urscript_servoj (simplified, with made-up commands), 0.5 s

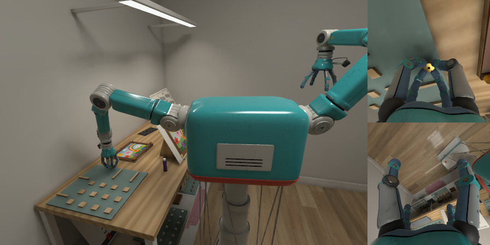R joints 18 146 1 107 -31 93 105, 279 -394 465, 0 0 -100, 0 100 0, 126, tips 0 -73 123, 72 0 123, 0 72 123, -72 0 123. L joints 22 113 -85 92 -51 34 -20, 159 699 32, -1 0 -100, 96 26 -1, 16, tips 0 15 122, 15 0 122, 0 -15 123, -15 0 122. Torso joints 523. Base. Camera -747 111 654, 93 15 -35, 14 -99 -4
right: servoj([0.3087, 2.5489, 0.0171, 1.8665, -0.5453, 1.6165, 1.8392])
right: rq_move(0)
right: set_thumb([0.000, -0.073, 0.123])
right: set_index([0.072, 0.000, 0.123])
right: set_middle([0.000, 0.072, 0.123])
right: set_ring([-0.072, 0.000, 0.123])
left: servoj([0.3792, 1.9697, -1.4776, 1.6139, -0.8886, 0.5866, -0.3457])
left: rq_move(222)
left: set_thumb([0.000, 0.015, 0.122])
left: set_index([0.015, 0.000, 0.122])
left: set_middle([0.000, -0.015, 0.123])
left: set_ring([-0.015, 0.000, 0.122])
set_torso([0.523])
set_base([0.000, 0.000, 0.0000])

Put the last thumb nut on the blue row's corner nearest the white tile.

right: servoj([0.3071, 2.5499, 0.0186, 1.8661, -0.5445, 1.6160, 1.8396])
left: servoj([0.4208, 2.1869, -1.4057, 1.7023, -0.8276, 0.7538, -0.3859])
left: rq_move(253)
left: set_thumb([0.000, 0.009, 0.119])
left: set_index([0.005, 0.000, 0.117])
left: set_middle([0.000, -0.004, 0.118])
left: set_ring([-0.005, 0.000, 0.117])
set_base([0.000, 0.000, 0.0002])
